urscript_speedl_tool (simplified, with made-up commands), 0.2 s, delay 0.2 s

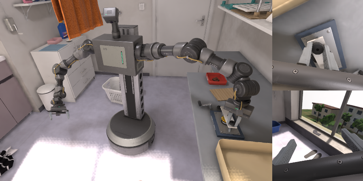R -644 807 879, 48 7 -87, -78 -41 -46, 110. L 457 610 568, 0 100 0, -70 0 71, 26. Base. Camera 1514, -4 56 83, 100 7 0

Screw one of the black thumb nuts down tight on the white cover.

right: speedl(in_tool([0.000, 0.000, 0.000, 0.00, 0.00, 0.00]), a=5)
right: rq_move(0)
left: speedl(in_tool([-0.002, 0.001, 0.000, -0.01, 0.00, 2.08]), a=5)
left: rq_move(254)
set_base([0.000, 0.000, 0.00])
